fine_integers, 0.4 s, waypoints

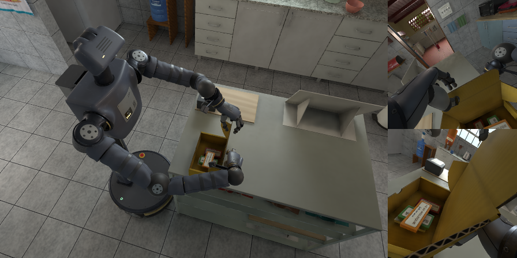R 610 -28 961, -19 19 -96, 8 98 17, 80, tips 15 -1 124, 24 94 126, 7 94 125, -10 40 66, -22 39 60. L 593 37 1157, 17 -18 -97, -98 1 -18, 22, tips 15 -28 124, 24 -65 125, 6 -66 125, -10 -40 66, -22 -39 59. Base. Camera 586 -565 2002, -15 54 -83, 96 28 1
60969,-2767,96121,-995,-29317,-2708,8023,1503,-92,12446,2400,9436,12551,658,9428,12516,-992,4040,6598,-2163,3935,5966,59316,3699,115717,21732,-22350,3887,2216,1503,-2828,12441,2375,-6532,12541,600,-6555,12525,-986,-4010,6582,-2154,-3912,5937,0,0,0

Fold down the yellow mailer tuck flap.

60894,-2847,96192,-995,-29319,-2705,8056,1501,-136,12461,2397,9455,12549,654,9447,12516,-994,4041,6605,-2144,3936,5974,59340,3699,115798,21728,-22351,3889,1969,1503,-3028,12441,2375,-6332,12541,600,-6355,12525,-991,-4022,6587,-2130,-3913,5954,0,0,4
